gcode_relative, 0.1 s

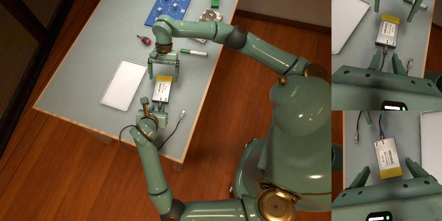R 713 -69 65, -14 50 -85, 97 26 0, 100. L 672 71 59, 19 -68 -71, -96 -27 1, 32. Camera 439 323 852, 23 -30 -92, -90 -43 -9

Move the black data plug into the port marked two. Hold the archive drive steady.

T1 G91 G1 X0.8 Y-0.5 Z-0.7
T2 G91 G1 X0.8 Y0.3 Z0.1
